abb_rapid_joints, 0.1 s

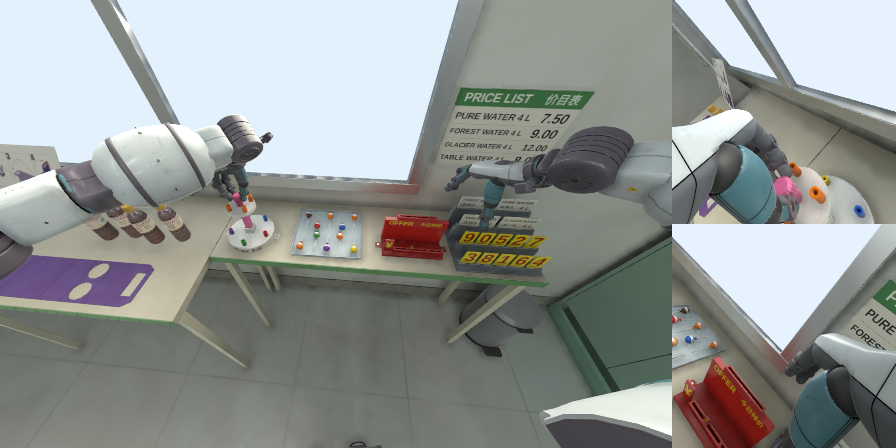R joints 61 95 -51 127 -117 44 -143, 570 -438 264, 10 2 -99, 98 15 10, 119, tips 21 -14 152, 30 130 154, 6 130 154. L joints 96 39 -84 97 46 -104 110, 782 219 204, -1 0 -100, -55 -84 0, 21, tips 22 -38 153, 29 -80 154, 6 -79 154. Torso joints 509. Base. Camera 174 -13 679, 67 -10 -74, -15 -99 0
T_ROB_R: MoveAbsJ [61.3,95.1,-51.1,127.2,-116.9,43.7,-142.5], vmax, fine, tool0;
T_ROB_R: g_MoveTo 119.0;
T_ROB_R: Set_thumb [21.3,-13.6,151.9];
T_ROB_R: Set_index [29.9,129.6,153.6];
T_ROB_R: Set_middle [5.8,130.3,154.5];
T_ROB_L: MoveAbsJ [96.2,39.0,-83.5,96.6,45.7,-104.1,109.7], vmax, fine, tool0;
T_ROB_L: g_MoveTo 21.2;
T_ROB_L: Set_thumb [22.3,-38.0,152.8];
T_ROB_L: Set_index [29.5,-80.4,154.1];
T_ROB_L: Set_middle [5.6,-78.7,154.3];
Set_torso [509.3];
Set_base [0.0,0.0,0.0];

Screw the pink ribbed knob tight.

T_ROB_R: MoveAbsJ [61.3,95.1,-51.0,127.2,-116.8,43.8,-142.5], vmax, fine, tool0;
T_ROB_R: Set_thumb [21.2,-13.5,151.9];
T_ROB_R: Set_index [30.0,129.5,153.6];
T_ROB_R: Set_middle [5.7,130.2,154.5];
T_ROB_L: MoveAbsJ [97.0,45.1,-85.2,102.2,44.4,-88.3,90.5], vmax, fine, tool0;
T_ROB_L: g_MoveTo 6.0;
T_ROB_L: Set_thumb [22.6,-46.0,150.6];
T_ROB_L: Set_index [29.9,-74.1,153.5];
T_ROB_L: Set_middle [5.7,-73.8,153.5];
